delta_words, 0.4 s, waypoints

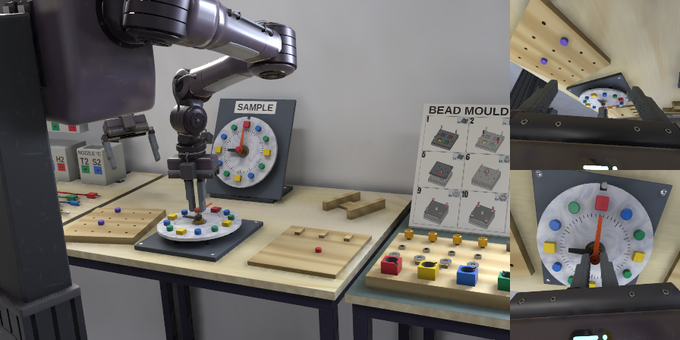R -171 490 1456, 0 100 -1, 96 0 -27, 14. L -349 427 1680, 26 84 -48, 88 0 48, 110. Base. Camera 571, -2 27 96, 100 7 0

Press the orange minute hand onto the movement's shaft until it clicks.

R down 7 tipaway 0 close 14 L right 0 B500500500
